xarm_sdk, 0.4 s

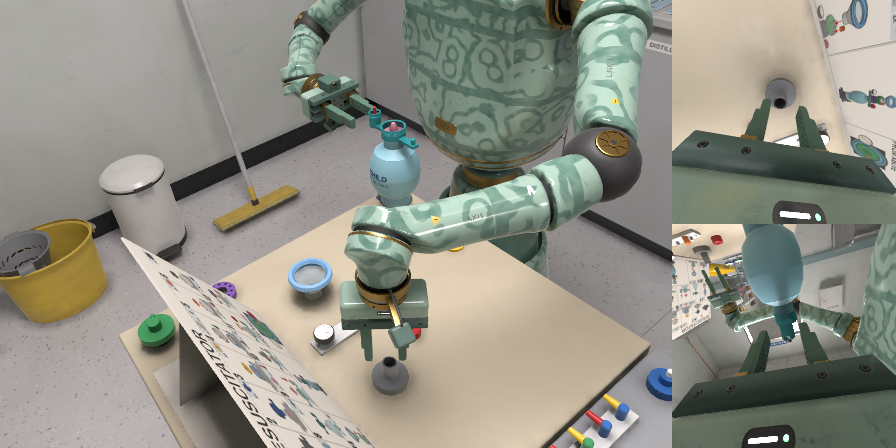R 334 -43 209, 0 100 -2, -100 0 1, 42. L 584 316 74, 1 -1 -100, 79 -62 2, 36. Base. Camera 881 707 712, -41 -66 -63, -80 59 -10
right.set_servo_cartesian([333.7, -43.3, 208.5, 159.6, 88.6, -110.5])
right.set_gripper_position(323)
left.set_servo_cartesian([584.0, 316.0, 74.0, 179.0, 0.1, 51.8])
left.set_gripper_position(279)
base.move(0.0, 0.0, 0.0)

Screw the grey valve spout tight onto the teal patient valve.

right.set_servo_cartesian([332.3, -8.2, 207.0, 162.1, 88.6, -108.0])
left.set_servo_cartesian([578.2, 316.8, 56.6, 179.4, 0.5, 51.8])
base.move(0.0, 0.1, 0.0)
